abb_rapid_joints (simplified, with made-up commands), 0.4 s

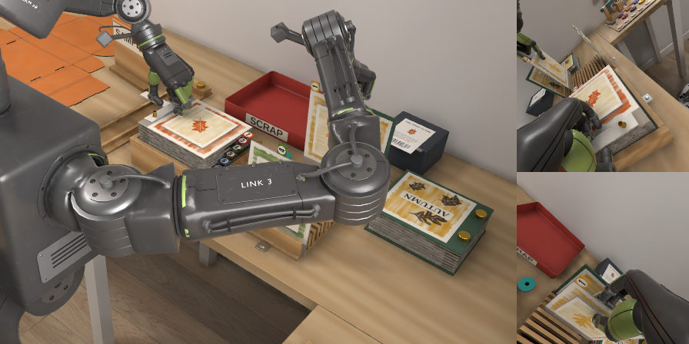R joints 102 51 -83 95 70 -80 41, 568 -268 983, 0 -9 -100, 100 2 0, 2, tips 15 37 124, 24 54 126, 5 53 125, -11 43 56, -22 42 51. L joints 101 40 -101 96 123 -56 -45, 465 77 882, 0 -1 -100, 0 100 -1, 18, tips 17 -23 107, 17 -70 108, 6 -44 74, -10 -40 66, -21 -39 59. Torso joints 300. Base. Camera -381 -715 1632, 66 43 -62, 59 -80 7
T_ROB_R: MoveAbsJ [101.5,51.2,-83.5,95.0,70.3,-80.4,40.9], v10, fine, tool0;
T_ROB_R: g_MoveTo 1.6;
T_ROB_R: Set_thumb [14.9,36.6,124.0];
T_ROB_R: Set_index [24.1,53.6,125.5];
T_ROB_R: Set_middle [5.5,52.8,125.0];
T_ROB_R: Set_ring [-10.5,42.7,56.0];
T_ROB_R: Set_little [-22.2,42.2,50.8];
T_ROB_L: MoveAbsJ [100.7,40.1,-101.4,95.6,122.9,-55.6,-44.9], v10, fine, tool0;
T_ROB_L: g_MoveTo 18.4;
T_ROB_L: Set_thumb [17.2,-23.5,106.6];
T_ROB_L: Set_index [17.0,-70.3,108.1];
T_ROB_L: Set_middle [6.2,-43.5,74.3];
T_ROB_L: Set_ring [-9.7,-40.4,65.8];
T_ROB_L: Set_little [-21.4,-39.4,59.4];
Set_torso [300.3];
Set_base [0.0,0.0,0.0];

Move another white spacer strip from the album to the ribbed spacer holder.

T_ROB_R: MoveAbsJ [101.1,51.4,-83.6,95.4,70.0,-80.1,41.2], v10, fine, tool0;
T_ROB_R: g_MoveTo 0.0;
T_ROB_R: Set_thumb [16.2,51.2,119.0];
T_ROB_R: Set_index [22.2,46.7,122.8];
T_ROB_R: Set_middle [5.2,45.4,121.7];
T_ROB_R: Set_ring [-10.7,43.0,56.0];
T_ROB_R: Set_little [-21.9,42.2,50.7];
T_ROB_L: g_MoveTo 18.9;
T_ROB_L: Set_thumb [17.1,-24.0,106.8];
T_ROB_L: Set_index [17.0,-70.2,108.1];
T_ROB_L: Set_middle [6.2,-43.9,74.3];
T_ROB_L: Set_ring [-9.7,-40.5,65.7];
T_ROB_L: Set_little [-20.8,-39.0,59.0];
Set_base [0.1,0.0,0.0];
